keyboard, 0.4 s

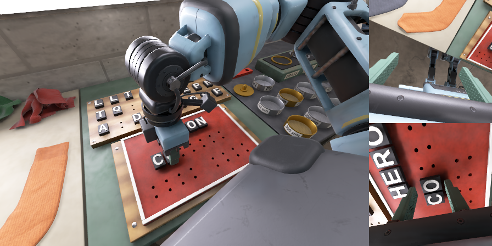R -37 311 192, 0 100 0, 45 0 -89, 50. L -303 37 -31, 0 100 0, 79 0 61, 110. Base. Head -38 48. Camera 1171, 0 74 67, 100 0 0

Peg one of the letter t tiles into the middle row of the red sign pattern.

R> a45 r7 w29
